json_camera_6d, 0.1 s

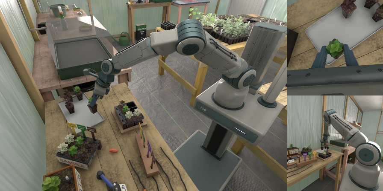R -261 28 857, -52 70 49, -11 -63 77, 37. Camera 682, 1 -78 -63
{"arm": {"position": [-0.261, 0.028, 0.857], "rotation": [-0.846, -0.351, -0.402, -0.108, -0.625, 0.773], "gripper": 0.037}}

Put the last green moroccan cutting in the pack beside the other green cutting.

{"arm": {"position": [-0.251, -0.002, 0.833], "rotation": [-0.821, -0.268, -0.504, -0.262, -0.608, 0.749], "gripper": 0.034}}
